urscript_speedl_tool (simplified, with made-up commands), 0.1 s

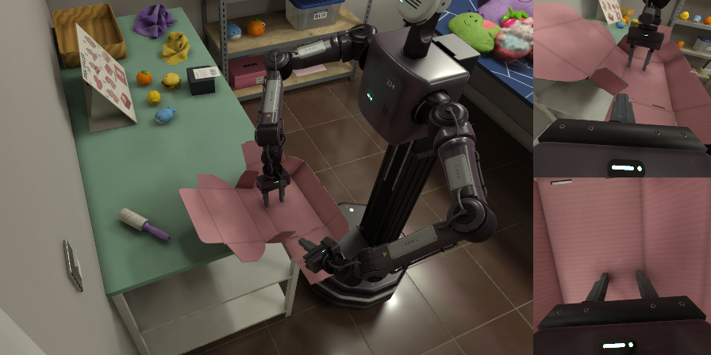R 78 1218 966, 9 98 -18, -90 0 -44, 49. L 166 1161 754, -54 40 74, 79 -4 61, 0. Base. Camera 2015, 3 75 66, 100 -4 0

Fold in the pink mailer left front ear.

right: speedl(in_tool([0.000, 0.000, 0.000, 0.00, 0.00, 0.00]), a=5)
right: rq_move(140)
left: speedl(in_tool([-0.094, 0.183, -0.067, 0.37, 0.70, -0.03]), a=5)
left: rq_move(255)
set_base([0.000, 0.000, 0.00])
